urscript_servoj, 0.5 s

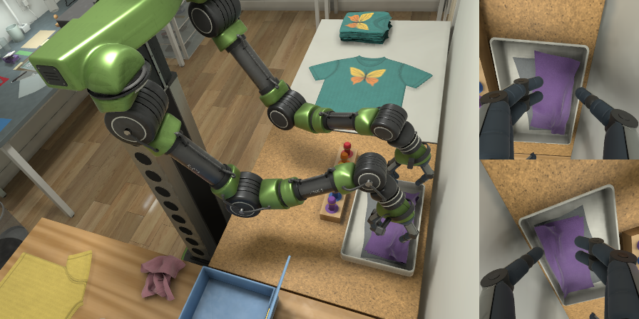R joints -12 25 89 -17 -78 -155, 661 -131 119, -1 0 -100, -97 25 1, 44, tips 0 -31 146, 12 30 147, -12 30 147. L joints -17 30 82 -11 -74 -164, 679 58 121, -1 0 -100, 100 -2 -1, 45, tips 0 32 146, 12 -30 147, -12 -30 147. Torso joints 579. Camera 664 -714 1096, -39 56 -73, 91 37 -20
servoj([-0.2075, 0.4403, 1.5574, -0.2944, -1.3652, -2.7131]) # right
rq_move(166) # right
set_thumb([0.000, -0.031, 0.146]) # right
set_index([0.012, 0.030, 0.147]) # right
set_middle([-0.012, 0.030, 0.147]) # right
servoj([-0.2986, 0.5215, 1.4315, -0.1893, -1.2879, -2.8708]) # left
rq_move(164) # left
set_thumb([0.000, 0.032, 0.146]) # left
set_index([0.012, -0.030, 0.147]) # left
set_middle([-0.012, -0.030, 0.147]) # left
set_torso([0.579])

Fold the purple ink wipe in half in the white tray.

servoj([-0.1891, 0.2812, 1.9775, -0.1660, -1.5851, -2.9362]) # right
rq_move(155) # right
set_thumb([0.000, -0.034, 0.146]) # right
set_index([0.012, 0.033, 0.147]) # right
set_middle([-0.012, 0.033, 0.146]) # right
servoj([-0.3194, 0.3276, 1.9106, -0.1927, -1.5758, -2.8958]) # left
rq_move(153) # left
set_thumb([0.000, 0.035, 0.145]) # left
set_index([0.012, -0.033, 0.147]) # left
set_middle([-0.012, -0.033, 0.146]) # left
